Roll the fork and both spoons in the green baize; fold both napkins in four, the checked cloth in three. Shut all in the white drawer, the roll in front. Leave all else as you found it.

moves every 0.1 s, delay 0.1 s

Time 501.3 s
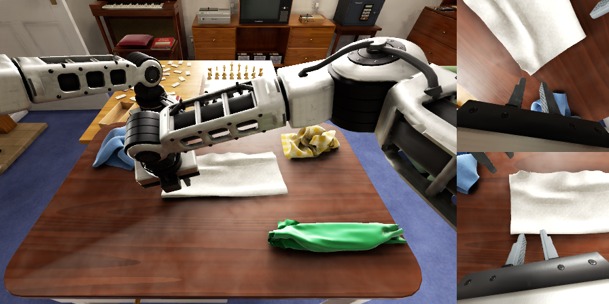C546 R468605323500595531598494520029e536532304 L455606356501600499416500446029e414533300 E500546

R480509501502511504500 L505511500501533500500e504505502
R482508501502509503500e481505493 L504510499500528500500e503506501
R487505500501507502500 L503507499500520500500e503503501
R492502500501505502500 L501504500500512500500
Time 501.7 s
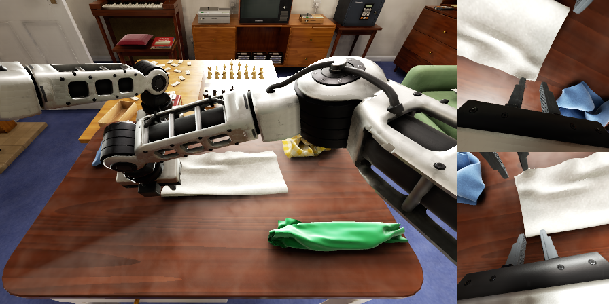C546 R459608323500594534600499504029e527534301 L457610356500600499401500488029e415535301 E500546

R497502500 L500503500500506500500
hold
hold
hold
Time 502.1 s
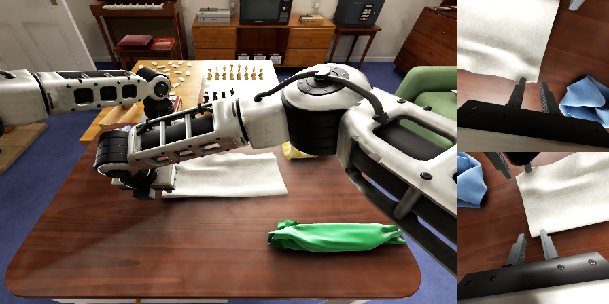C546 R458610323500594534600500500029e526536301 L458612356500600500400500496029e416536301 E500546

R500502500 L500501500500500500506
R501504501 L500503500
R501506501 L501507500
R502508502 L501509500
